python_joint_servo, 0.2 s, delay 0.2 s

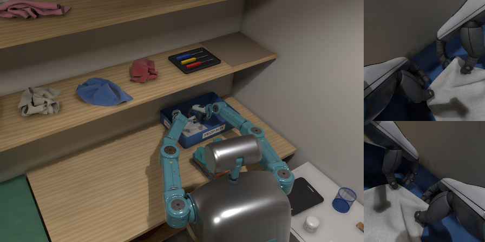R joints 103 12 -82 32 100 -39 -11, 817 -109 31, 18 27 -95, 88 38 27, 27, tips 15 26 125, 21 68 125, 4 68 125. L joints 107 -7 -96 30 62 -41 56, 813 -19 33, 27 -19 -94, -96 -1 -28, 23, tips 15 -28 124, 21 -65 125, 4 -65 125. Torso joints 144. Base. Camera -567 525 1311, 70 -29 -65, -35 -94 4
right.servo_j([1.803, 0.217, -1.426, 0.556, 1.742, -0.688, -0.187])
right.gripper.move(0.027)
right.move_thumb(0.015, 0.026, 0.125)
right.move_index(0.021, 0.068, 0.125)
right.move_middle(0.004, 0.068, 0.125)
left.servo_j([1.866, -0.119, -1.667, 0.524, 1.078, -0.716, 0.970])
left.gripper.move(0.023)
left.move_thumb(0.015, -0.028, 0.124)
left.move_index(0.021, -0.065, 0.125)
left.move_middle(0.004, -0.065, 0.125)
torso.move(0.144)
base.move(0.000, 0.000, 0.000)

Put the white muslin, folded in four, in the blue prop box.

right.servo_j([1.808, 0.204, -1.401, 0.504, 1.761, -0.709, -0.241])
right.gripper.move(0.039)
right.move_thumb(0.015, 0.018, 0.125)
right.move_index(0.021, 0.076, 0.125)
right.move_middle(0.004, 0.076, 0.125)
left.servo_j([1.875, -0.118, -1.660, 0.527, 1.082, -0.726, 0.964])
left.gripper.move(0.036)
left.move_thumb(0.015, -0.020, 0.124)
left.move_index(0.021, -0.073, 0.125)
left.move_middle(0.004, -0.073, 0.125)
